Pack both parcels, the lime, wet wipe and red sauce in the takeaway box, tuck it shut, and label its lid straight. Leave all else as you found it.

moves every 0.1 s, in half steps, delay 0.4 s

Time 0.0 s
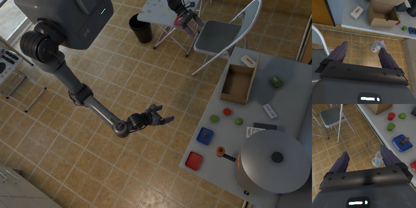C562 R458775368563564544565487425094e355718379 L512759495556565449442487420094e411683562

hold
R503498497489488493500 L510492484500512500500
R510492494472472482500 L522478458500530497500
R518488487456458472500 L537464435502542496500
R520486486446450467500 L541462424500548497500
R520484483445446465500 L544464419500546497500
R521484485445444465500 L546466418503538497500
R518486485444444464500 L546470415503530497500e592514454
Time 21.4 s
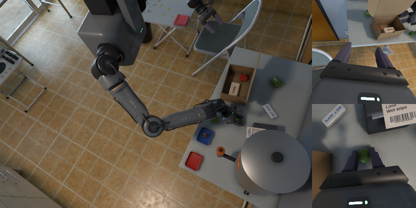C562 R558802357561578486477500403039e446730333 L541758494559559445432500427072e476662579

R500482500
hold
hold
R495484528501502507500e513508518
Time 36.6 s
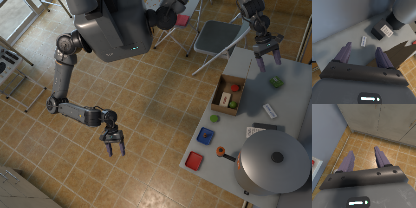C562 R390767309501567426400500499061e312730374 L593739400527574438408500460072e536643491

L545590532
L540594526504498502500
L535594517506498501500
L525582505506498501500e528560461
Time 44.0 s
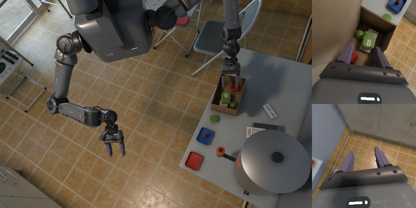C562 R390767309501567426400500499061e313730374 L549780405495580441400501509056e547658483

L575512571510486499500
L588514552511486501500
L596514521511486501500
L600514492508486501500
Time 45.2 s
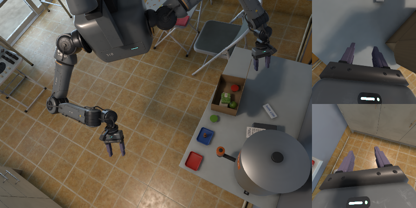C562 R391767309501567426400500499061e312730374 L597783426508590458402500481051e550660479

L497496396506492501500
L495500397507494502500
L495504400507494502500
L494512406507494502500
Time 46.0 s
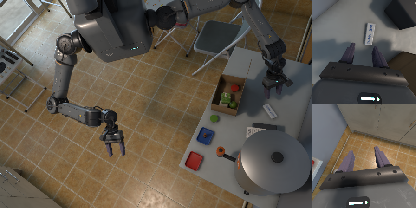C562 R391767309500567426400500499061e312730374 L600782380510594467405500468051e558678457

hold
L501500502
hold
L500514500500500500496
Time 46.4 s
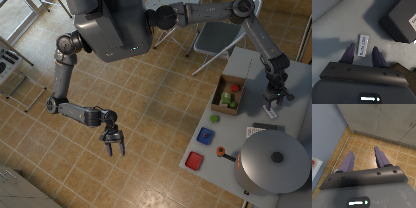C562 R390767309500567426400500499061e312730374 L599787368510595471406500466051e558688446

L502536499
L502552499
L500556500500498500496
L501548502499498498496
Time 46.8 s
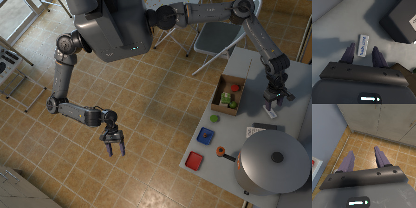C562 R391767309501567426400500499061e312730374 L600787368510595471406500466051e558688446

L501536502499498498496
L500522500500500500496
L502508499500500500496
L500502500500500500496
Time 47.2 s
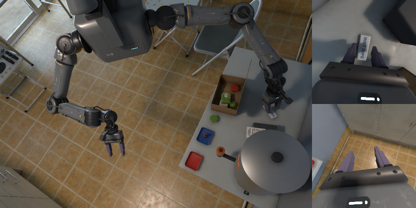C562 R390767309500567426400500499061e312730374 L600797368510595471406500465045e558693442

L500500500500500500496
L500500500500500500496
hold
L500500500500500500496
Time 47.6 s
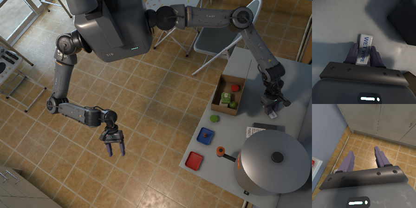C562 R390767309501567426400500499061e312730374 L600803368511595471406500465037e557696441

L500500500500500500496
L500500500500500500506
L500500500500500500506
hold
L500500500500500500506
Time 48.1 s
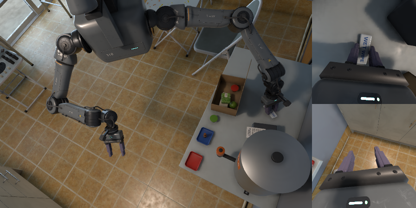C562 R391767309501567426400500499061e312730374 L600803368511595471406500465031e557696441

hold
L500500500500500500506
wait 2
L500488500
L500464500500500500506
L500444500
L500436500
L500448500
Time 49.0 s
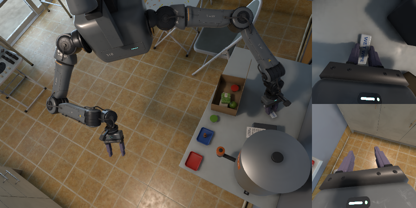C562 R390767309501567426400500499061e312730374 L600802368511595471406500465029e557696441

L500476500
L500496500
hold
hold
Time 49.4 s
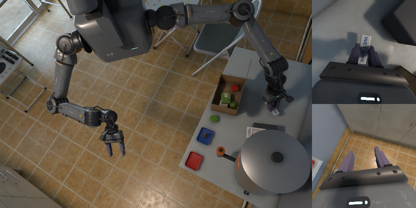C562 R391767309501567426400500499061e312730374 L600790368511595471407500465029e558690445

L500494531499506498500
L499488564497514500500
L499484589494520499500
L498482598494522499500
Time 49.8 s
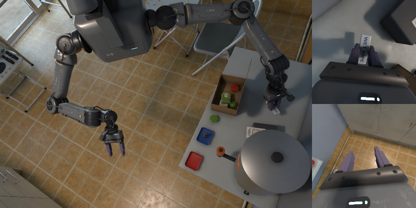C562 R390767309501567426400500499061e312730374 L600789368511595471406500465029e558689446

L498484601497522500500e489442564
L498486601497522500500e485450557
L499488602497522500500
L499492605500522500500
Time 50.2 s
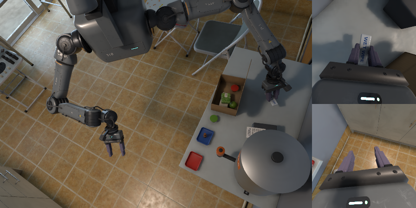C562 R391767309501567426400500499061e312730374 L600786383509594467403500475029e558680455

L494494602501522502500
L485494601503520500500
L469494597503518500500
L450494586503514500500e477462535
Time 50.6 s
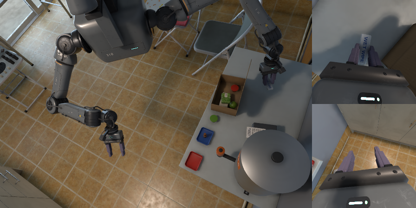C562 R391767309501567426400500499061e312730374 L599783406503593465400501492029e555667468

L430494569504510502500e473460536
L415494551504506502500
L407492526503504500500
L402488501
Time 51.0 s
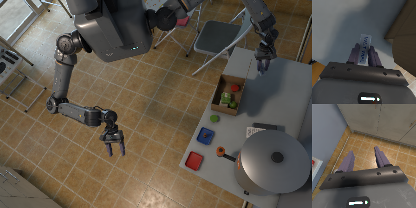C562 R391767309501567426400500499061e312730374 L594782428498594466400500507029e551658474

L406486474
L413486452501500502500e490486506
L422490435e502500499
L432494421e512512490
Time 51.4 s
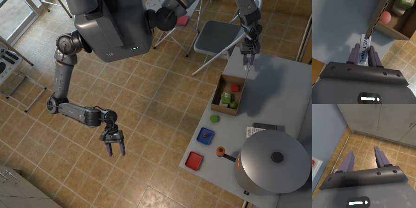C562 R391767309501567426400500499061e313730374 L575780437497595469401500511029e545649481

L442500415500500500500
L451508410
L459516407
L467524408
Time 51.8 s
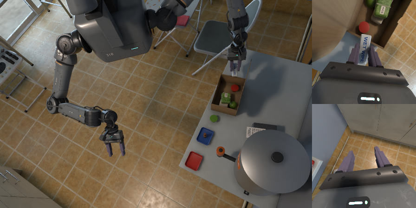C562 R391767309501567426400500499061e312730374 L556777425496595469401500511029e542645482

L474534415
L479540429500502500500
L489540452
L495536475500500500512
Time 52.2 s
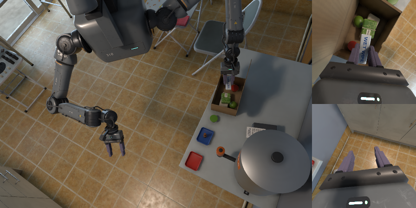C562 R391767309500567426400500499061e312730374 L546780405496595469401500511029e549653476

L498522491
hold
hold
L500500500
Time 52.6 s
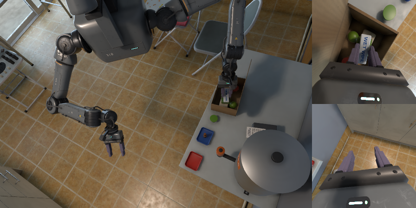C562 R390767309500567426400500499061e312730374 L542788391496595469401500512029e556667465

hold
hold
hold
L500476500499500498500
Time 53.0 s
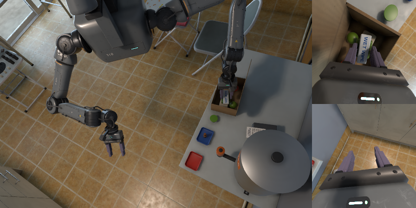C562 R391767309501567426400500499061e312730374 L542790391496595469401500512041e556670463

L500450500496500501500
L495430497486502502500e481454542
L487420490476502502519e473448551
L477428488471502503500e471452553
L474438485470500504500
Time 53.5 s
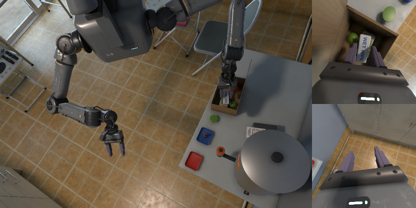C562 R390767309501567426400500499061e312730374 L542786390496595469401500512041e556668464

L476452486474500506500
L481466490480498504500
L489482493488498502500
hold
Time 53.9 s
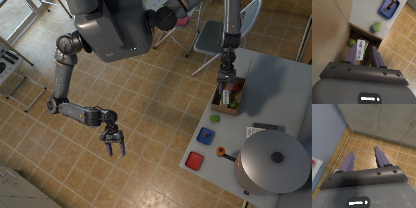C562 R391767309501567426400500499061e313731374 L538770388494588452401501513041e551658474

hold
L500500500
hold
hold
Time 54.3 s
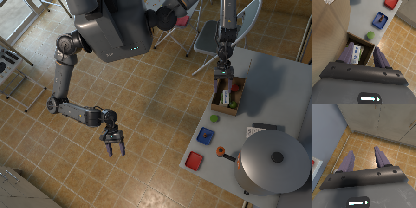C562 R390767309501567426400500499061e313731374 L535764387493581442401500512060e547654480

hold
B500500502
B500500509
B500500518
B500500527
B500501536
B500501545
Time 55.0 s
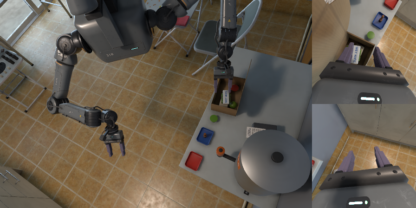C562 R391767309501567426400500499061e313731374 L535764387493581442401500511060e547654480

B500500553
B500500559
B500501565
B501501570
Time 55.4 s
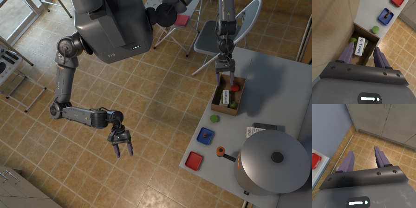C562 R405767307508567426401500489061e319731366 L540764399499581441400500502060e544654491

B501501574
B500501576
B500501578
B500501579
